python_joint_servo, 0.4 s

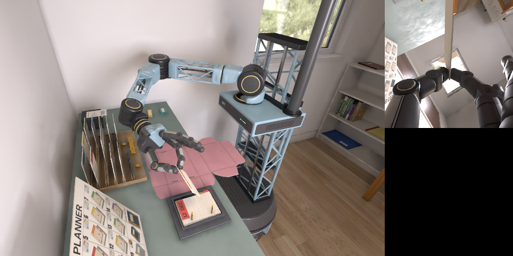R joints 37 87 86 106 -19 45 -135, 589 388 244, -37 88 -31, -84 -17 52, 0, tips 0 -10 175, 30 98 175, 0 9 177, -30 96 176. Torso joints 501. Base. Camera 728 865 717, -31 -78 -55, -94 35 3
arm.servo_j([0.648, 1.519, 1.503, 1.849, -0.331, 0.790, -2.363])
arm.gripper.move(0.000)
arm.move_thumb(0.000, -0.010, 0.175)
arm.move_index(0.030, 0.098, 0.175)
arm.move_middle(0.000, 0.009, 0.177)
arm.move_ring(-0.030, 0.096, 0.176)
torso.move(0.501)
base.move(0.000, 0.000, 0.000)

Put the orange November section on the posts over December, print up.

arm.servo_j([0.695, 1.575, 1.441, 1.906, -0.252, 0.671, -2.240])
arm.move_thumb(0.000, 0.008, 0.166)
arm.move_index(0.030, 0.095, 0.176)
arm.move_middle(0.000, -0.020, 0.161)
arm.move_ring(-0.030, 0.095, 0.176)
